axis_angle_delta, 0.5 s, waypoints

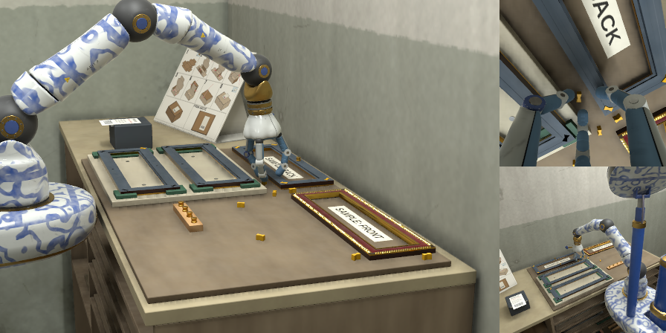R 648 80 43, 10 0 -99, 49 -87 5, 36, tips 0 -23 147, 27 15 147, -21 12 147. Base. Camera 27 -1766 554, 29 92 -25, 95 -30 0

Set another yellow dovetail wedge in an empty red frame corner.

position: 0.3 0.1 -0.3; rotation: -0.02 -0.88 0.47 3.7; gripper: 4.5; thumb: 0.0 0.0 0.0; index: 1.1 0.6 0.0; middle: 0.1 -0.1 0.0
base: 0.0 0.0 0.0
